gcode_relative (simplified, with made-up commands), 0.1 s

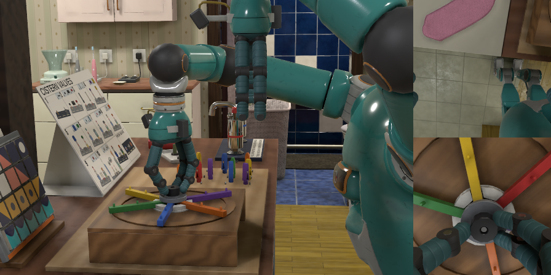R 492 17 120, 0 -1 -100, -70 -72 1, 21, tips 0 -19 146, 12 19 147, -12 19 147. L 344 296 324, 0 0 -100, 0 -100 0, 126, tips 0 75 145, 12 -74 147, -12 -74 147. Base. Camera 353 1223 466, 6 -98 -20, -100 -6 -2

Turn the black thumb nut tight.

T1 G91 G1 X0.4 Y0.0 Z-0.3 A0.0 B0.0 C-0.5 S4.2
T1 M100 (thumb) 0.0 6.7 -3.8
T1 M100 (index) 0.0 -4.8 -2.7
T1 M100 (middle) 0.0 -7.4 -3.6
